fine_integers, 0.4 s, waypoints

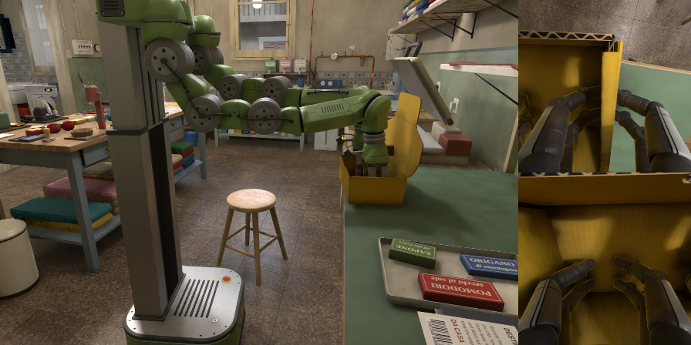R 684 -173 841, 14 0 -99, 3 100 1, 25, tips 18 -20 146, 18 21 147, -18 21 147, -18 -22 147. L 674 -23 840, 8 0 -100, 3 100 0, 3, tips 19 11 143, 18 -8 142, -18 -8 142, -18 10 143. Base. Camera 405 -1128 1218, -8 94 -33, 100 8 0
68368,-17316,84094,452,30028,57,2521,1792,-2031,14601,1842,2090,14694,-1842,2086,14701,-1842,-2160,14682,67403,-2335,84009,418,30654,13,267,1851,1056,14272,1842,-812,14163,-1842,-831,14200,-1842,1032,14279,0,0,0

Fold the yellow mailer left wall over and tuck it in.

68228,-17443,83670,424,30044,-57,2709,1832,-2123,14632,1842,2198,14831,-1842,2097,14696,-1842,-2174,14684,67474,-1923,83945,406,30658,-12,0,1851,-787,13349,1842,1532,12858,-1842,1678,12789,-1842,-1805,12640,-1,-12,-6
